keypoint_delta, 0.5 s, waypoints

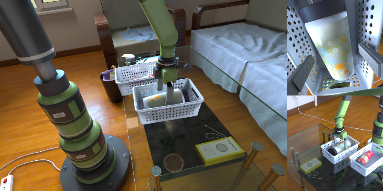R 44 397 516, -9 100 -1, 21 0 -98, 104. Camera 477, -6 60 80, 99 10 0

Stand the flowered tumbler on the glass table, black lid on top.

R506550502505501500507500501
